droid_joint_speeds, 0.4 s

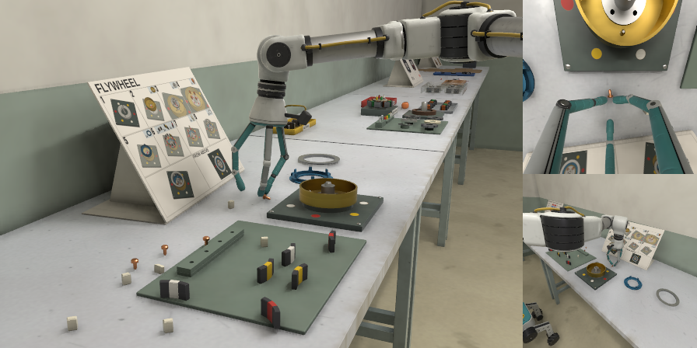R joints 102 59 -100 86 95 -77 -34, 670 -428 15, 8 9 -99, 49 86 12, 33, tips 0 -13 200, 11 7 199, -37 22 200. Torso joints 255. Base. Camera 207 598 356, 39 -88 -26, -91 -41 0

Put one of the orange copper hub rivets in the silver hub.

[-0.02, 0.00, 0.00, 0.01, -0.01, 0.02, 0.00, 0.82, 0.000, 0.000, 0.000, 0.000, 0.000, 0.000, 0.000, 0.000, 0.000, 0.000, 0.000, 0.000, 0.000]
